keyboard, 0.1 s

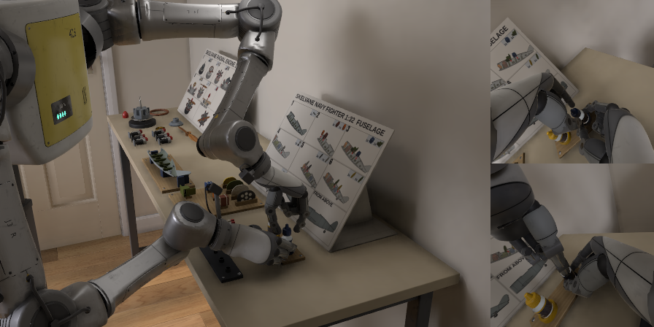R 78 569 946, 58 50 64, 74 1 -67, 8, tips 16 33 134, 18 67 136, 7 48 68, -11 46 60. L 83 530 953, 0 100 0, -98 0 -21, 13, tips 15 -30 134, 16 -72 135, 6 -47 80, -11 -44 71. Base. Camera 597, -1 37 93, 100 2 0

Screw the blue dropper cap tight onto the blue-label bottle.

R> x8 L> x1 thumb 0 -1 0
